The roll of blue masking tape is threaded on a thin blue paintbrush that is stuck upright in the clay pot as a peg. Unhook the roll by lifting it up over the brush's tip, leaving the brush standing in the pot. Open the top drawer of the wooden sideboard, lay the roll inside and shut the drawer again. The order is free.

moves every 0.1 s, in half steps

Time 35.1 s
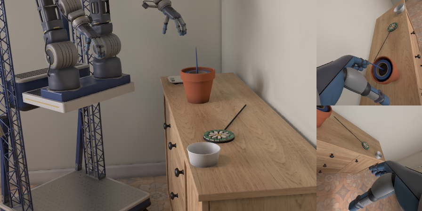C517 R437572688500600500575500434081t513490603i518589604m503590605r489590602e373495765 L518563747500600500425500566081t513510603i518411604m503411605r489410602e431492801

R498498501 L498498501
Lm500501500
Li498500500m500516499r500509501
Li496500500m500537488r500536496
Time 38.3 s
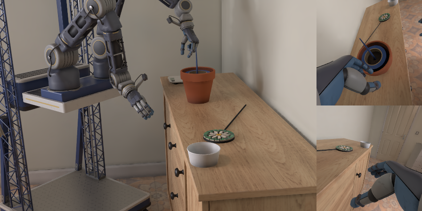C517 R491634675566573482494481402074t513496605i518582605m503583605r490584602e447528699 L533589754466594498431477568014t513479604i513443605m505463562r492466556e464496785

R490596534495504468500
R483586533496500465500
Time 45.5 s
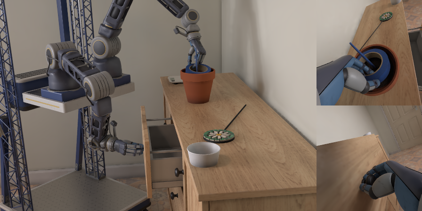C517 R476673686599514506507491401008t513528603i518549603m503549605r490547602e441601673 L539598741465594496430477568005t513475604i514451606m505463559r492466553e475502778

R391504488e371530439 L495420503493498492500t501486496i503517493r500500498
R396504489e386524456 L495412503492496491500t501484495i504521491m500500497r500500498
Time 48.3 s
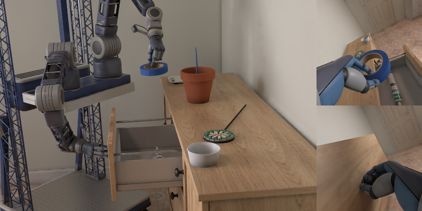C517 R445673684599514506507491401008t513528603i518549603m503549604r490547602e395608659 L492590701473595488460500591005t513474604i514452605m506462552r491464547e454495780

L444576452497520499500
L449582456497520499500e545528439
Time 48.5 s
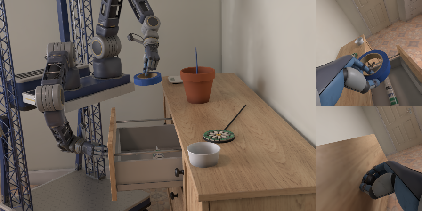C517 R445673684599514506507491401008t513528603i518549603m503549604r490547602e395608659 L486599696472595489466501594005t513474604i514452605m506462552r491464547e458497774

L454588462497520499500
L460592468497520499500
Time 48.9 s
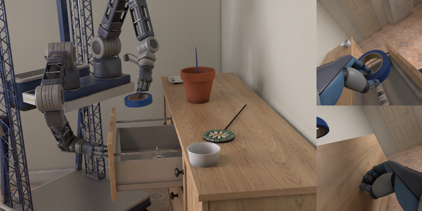C517 R445673684599514506507491401008t513528603i518549603m503549604r490547602e395608659 L478619689470595492481502598005t513474604i514452605m506462552r491464547e469506760

L478600483497512499500
L484602489
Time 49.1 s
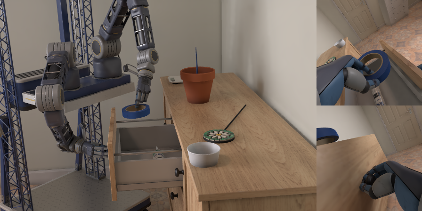C517 R445673684599514506507491401008t513528603i518549603m503549604r490547602e395608659 L476630687470595493484502599005t513474604i514452605m506462552r491464547e474513752

L490604492
L494606494
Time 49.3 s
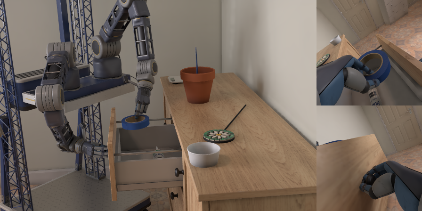C517 R445673684599514506507491401008t513528603i518549603m503549604r490547602e395608659 L475642687470595493484502599005t513474604i514452605m506462552r491464547e476520743

L496606498
L497606499e523592440
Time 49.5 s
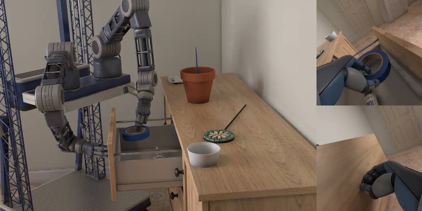C517 R445673684599514506507491401008t513528603i518549603m503549604r490547602e395608659 L475653686470595493484502599005t513474604i514452605m506462552r491464547e478529735

L498606501e525596448
L499604503
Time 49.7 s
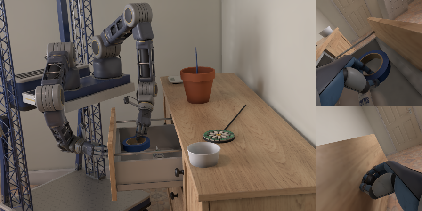C517 R445673684599514506507491401008t513528603i518549603m503549604r490547602e395608659 L475665686470595493484502599005t513474604i514452605m506462552r491464547e481540730

L499596503
L498586501
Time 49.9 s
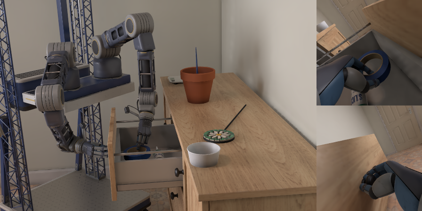C517 R445673684599514506507491401008t513528603i518549603m503549604r490547602e395608659 L475675686470595493484502599005t513474604i514452605m506462552r491464547e482550725

L498570501
L500556500e490558476
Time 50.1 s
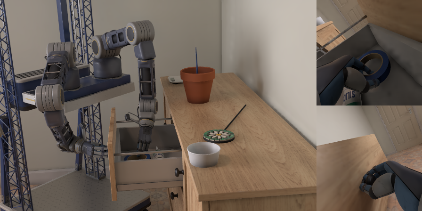C517 R445673684599514506507491401008t513528603i518549603m503549604r490547602e395608659 L475681687470595493484502599005t513474604i514452605m506462552r491464547e482558722

L500540500e485544479
L498526501
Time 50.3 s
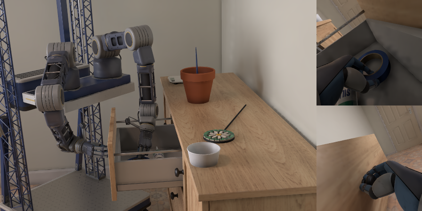C517 R445673684599514506507491401008t513528603i518549603m503549604r490547602e395608659 L475687686470595493484503599005t513474604i514452605m506462552r491464547e481562720

L498516501
L500512500
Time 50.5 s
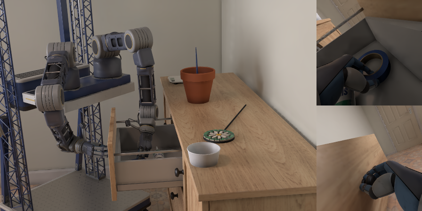C517 R445673684599514506507491401008t513528603i518549603m503549604r490547602e395608659 L475688686470595493484503599005t513474604i514452605m506462552r491464547e480565719

hold
L498500501
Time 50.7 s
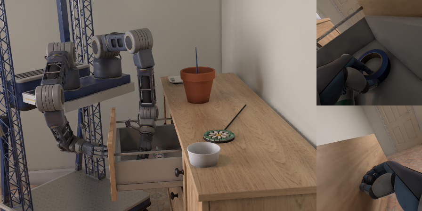C517 R445673684599514506507491401008t513528603i518549603m503549604r490547602e395608659 L475689686470595493484503599005t513474604i514452605m506462552r491464547e480566719

L498498501
hold
Lt501480492i504523488
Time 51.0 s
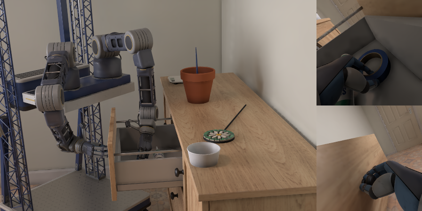C517 R445673684599514506507491401008t513528603i518549603m503549604r490547602e395608659 L475689686470595493484503599005t513474604i514452605m506462552r491464547e480566719

Lt501491497i502511496
L498494501t500501500i500499500
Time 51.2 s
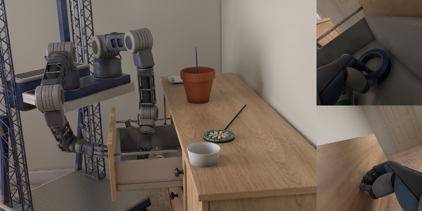C517 R445673684599514506507491401008t513528603i518549603m503549604r490547602e395608659 L475689686470595493484503599005t513475604i514452606m506462552r491464547e480566719

Lt500502500i499497500
L500494500t500504500i499496500
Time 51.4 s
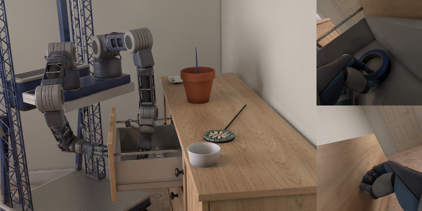C517 R445673684599514506507491401008t513528603i518549603m503549604r490547602e395608659 L475689686470595493484503599007t513476604i514450606m506462552r491464547e480565719

Lt500509500i499488499m500500502r500501503
L501496502t500509500m500501506r501502505
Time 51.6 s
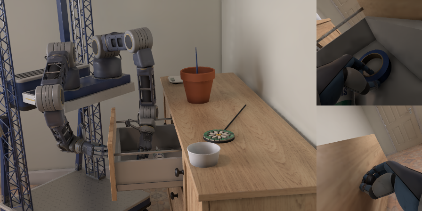C517 R445673684599514506507491401008t513528603i518549603m503549604r490547602e395608659 L475688686471595493484503599012t512479604i513447606m506462553r491464548e480565719

L499490503t500504501i499492500m500501504r501502506
L498478501t500500501i500498500m500500505r500501505
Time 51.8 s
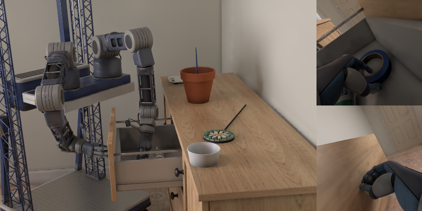C517 R445673684599514506507491401008t513528603i518549603m503549604r490547602e395608659 L475688686471595493484503599021t512484604i513439605m506463557r492466552e480564719

L498460501t500498500m500500505
L498440501r500500502
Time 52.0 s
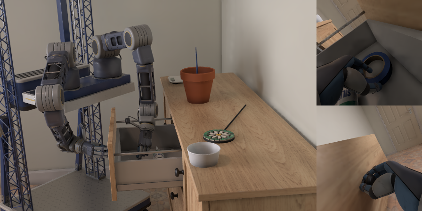C517 R445673684599514506507491401008t513528603i518549603m503549604r490547602e395608659 L475684686471595493484503599019t512483605i513439605m506463559r491466554e480561720

L498420501
L498404501m500500502e494410534
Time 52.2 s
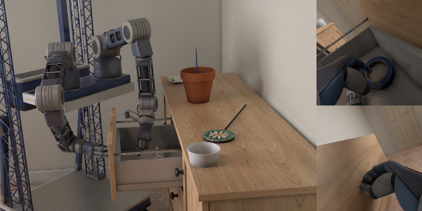C517 R445673684599514506507491401008t513528603i518549603m503549604r490547602e395608659 L475678686471595493484503599019t513482604i513439605m506463561r491466555e478553722

R490504494 L500396500r500500501
R497504495e481502500 L500396500
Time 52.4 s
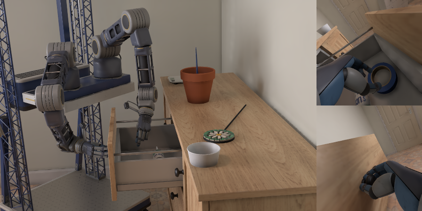C517 R445673684599514506507491401008t513528603i518549603m503549604r490547602e395608659 L475665686471595492484503599018t513482604i513439605m506463562r492466555e478542726

R509504495e484504500 L498396501
R526504496 L498396501
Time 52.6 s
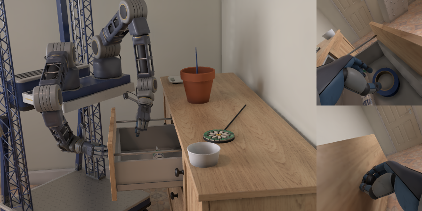C517 R445673684599514506507491401008t513528603i518549603m503549604r490547602e393608659 L475654686471595492484503599018t513482604i513439605m506463563r492466556e475533731

R549504497 L500396500
R569504499 L499396503
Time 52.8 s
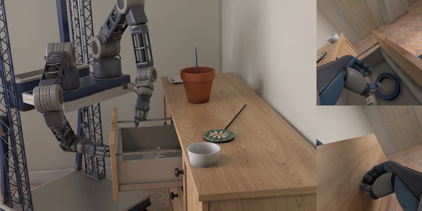C517 R448673684599514506507491401008t513528603i518549603m503549604r490547602e395608659 L475643686471595493484503599018t513482604i513439605m506463563r492466556e473524738

R579504500 L499396510
R586504500 L500398519
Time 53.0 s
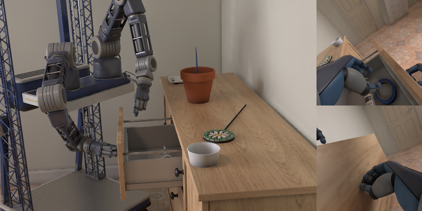C517 R455673685599514506507491401008t513528603i518549603m503549604r490547602e398608659 L475632687471595493484503599018t513482604i513439605m506463563r492466556e470515745

R596504501 L498406536
R600504501 L497414553
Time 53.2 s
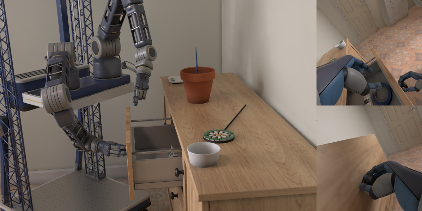C517 R464673685599514506507491401008t513528603i518549603m503549604r490547602e403609660 L475622690471595493484503599018t513482604i513439605m506463563r492466556e467508754

R605504501 L495430559
R606504502 L496446556
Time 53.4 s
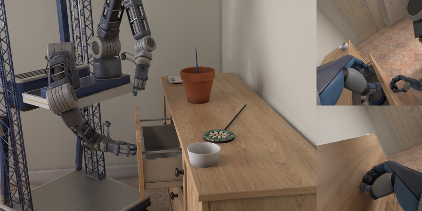C517 R474673686599514506507491401008t513528603i518549603m503549604r490547602e408610661 L474614696471595492484503599018t513482604i513439605m506463563r492466556e463503762

R606504502 L497462546
R605504501 L498472532
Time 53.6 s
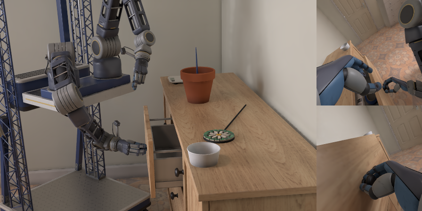C517 R484673686599514506507491401008t513528602i518549603m503549604r490547602e413611663 L474610702471595492484503599018t513482604i513439605m506463563r492466556e460500767

R600504501 L497484518
R595504500 L498492508
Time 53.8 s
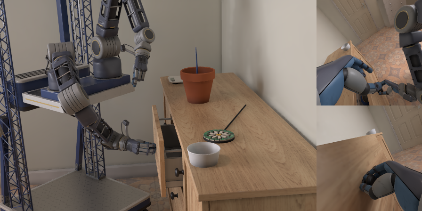C517 R494673687599514506507491401008t513528602i518549603m503549604r490547602e419611665 L474608704471595492484503599018t513482604i513439605m506463563r492466556e458498770

R586504500 L499498503
R579502500
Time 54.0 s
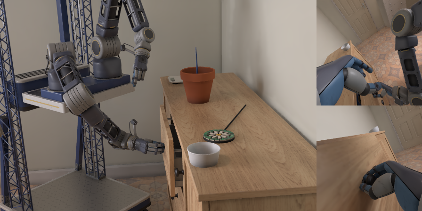C517 R502673688599514506507491401008t513528602i518549603m503549604r490547602e423612666 L474608704471595493484503599018t513482604i513439605m506463563r492466556e458498770

R566502498
R555502498
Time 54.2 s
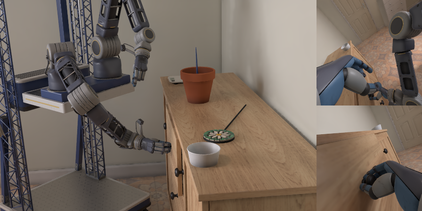C517 R509673688599514506507491401008t513528602i518549603m503549604r490547602e427613668 L474608704471595493484503599018t513482604i513439605m506463563r492466556e458498770

R543504498
R531504498
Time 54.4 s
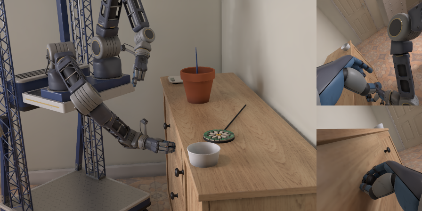C517 R513673688599514506507491401008t513528602i518549602m503549604r490547602e429613669 L474608704471595493484503599018t513482604i513439605m506463563r492466556e458498770

R519504496
hold
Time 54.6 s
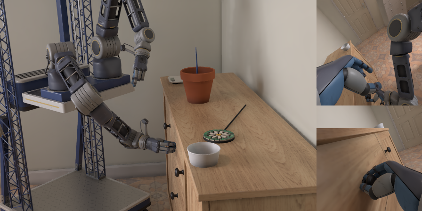C517 R513673688599514506507491401008t513528602i518549602m503549604r490547602e429613669 L474608704471595493484503599018t513482604i513439605m506463563r492466556e458498770

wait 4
L501498502
hold
hold
R506502494t504531484i499484494m501490495
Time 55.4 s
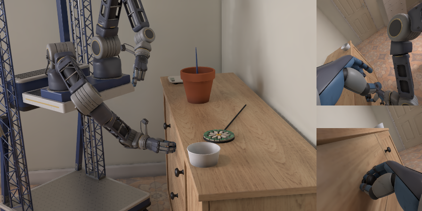C517 R513673688599514506507491401008t513528602i518549602m503549604r490547602e429613669 L474608704471595493484503599018t513482604i513439605m506463563r492466556e458498770

R494502494t502515494i499493498m501495498
R492502495t500499500i499500500m500501500
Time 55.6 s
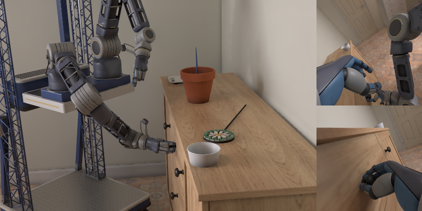C517 R513673688599514506507491401008t514528602i520548602m503549604r490547602e429613669 L474608704471595493484503599018t513482604i513439605m506463563r492466556e458498770

R492502495t499497500i498503500m500503500r500503500
Rt499496500i499505501m500505500r500505500 L498498501
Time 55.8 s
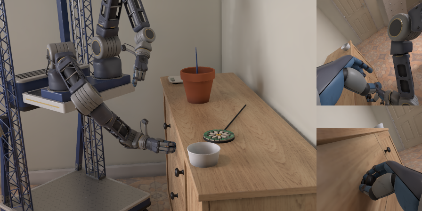C517 R513673688599514506507491401011t514526603i519549603m503550605r490547602e429613669 L475608704471595493484503599018t513482604i513439605m506463563r492466556e458498770

Rt499488501i500515502m500516500r500517500
Rt498476501i500530502m500524501r500523500
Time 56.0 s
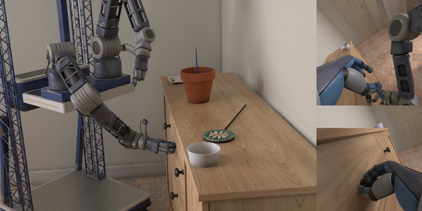C517 R512673688599514505507491401021t514521603i518555604m503555604r490553602e429613669 L474608704471595493484503599018t513482604i513439605m506463563r492466556e458498770

R496500500t499474500i499530500m500519501r500519500
R491498501t499486500i499513500m501512500r500514500
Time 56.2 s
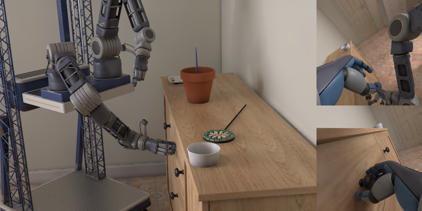C517 R512674687599514505506492401056t513505604i519576606m503571605r490569603e428613669 L474608704471595493484503599018t513482604i513439605m506463563r492466556e458498770

R481498500t500498500i499499500r500507500
R462498499 L498500501
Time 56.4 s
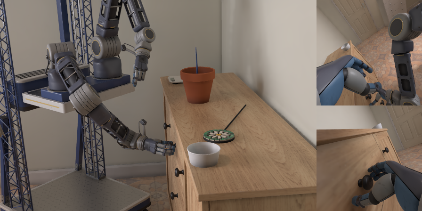C517 R510674687599514505506492401064t512500604i518579605m503575605r490574603e427613668 L474608704471595493484503599018t513482604i513439605m506463563r492466556e458498770

R443498499
R428498496i500499500
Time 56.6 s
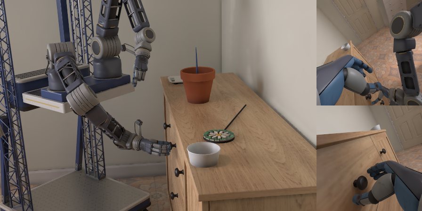C517 R504674687599514505506492401061t513502604i518576606m504575605r490575603e424613667 L474608704471595493484503599018t513482604i513439605m506463563r492466556e458498770

R424498496
R433498497
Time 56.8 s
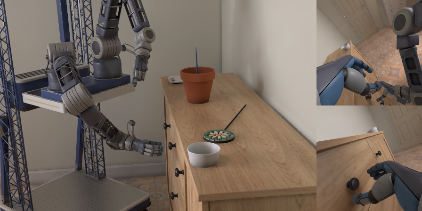C517 R496674687599514505506492401060t513503604i518575606m504575605r490575603e419612665 L474608704471595493484503599018t513482604i513439605m506463563r492466556e458498770

R450498497
R471498498
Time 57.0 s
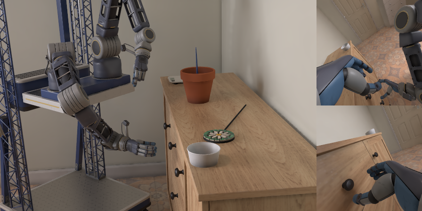C517 R490673686599514505506492401060t513503604i518575606m504575605r490575603e416611664 L474608704471595493484503599018t513482604i513439605m506463563r492466556e458498770

hold
L499498503
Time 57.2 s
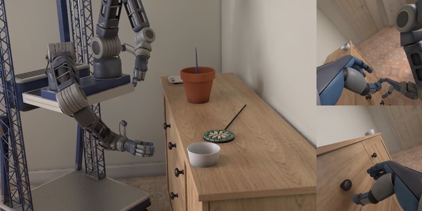C517 R489673686599514505506492401060t513503604i518575606m504575605r490575603e416611663 L474608704471595493484503599018t513482604i513439605m506463563r492466556e458498770

hold
hold
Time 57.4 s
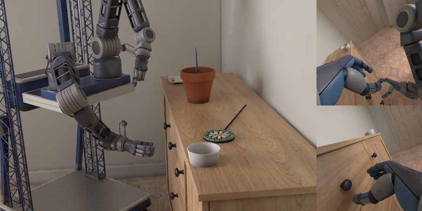C517 R489673686599514505506492401060t513503604i518575606m504575605r490575603e416611663 L474608704471595493484503599018t513482604i513439605m506463563r492466556e458498770

hold
hold
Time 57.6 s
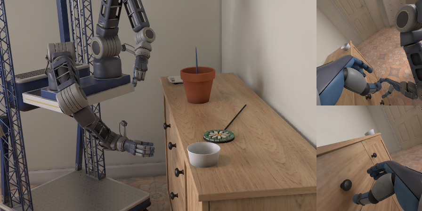C517 R489673686599514505506492401060t513503604i518575606m504575605r490575603e416611663 L474608704471595493484503599018t513482604i513439605m506463563r492466556e458498770

R499498503
hold
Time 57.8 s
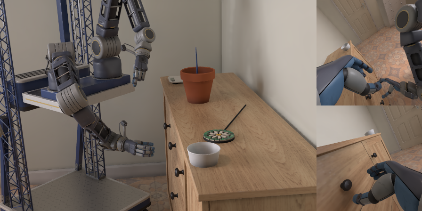C517 R489673686599514505506492401060t513503604i518575606m504575605r490575603e416611663 L474608704471595493484503599018t513482604i513439605m506463563r492466556e458498770

hold
hold
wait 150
done
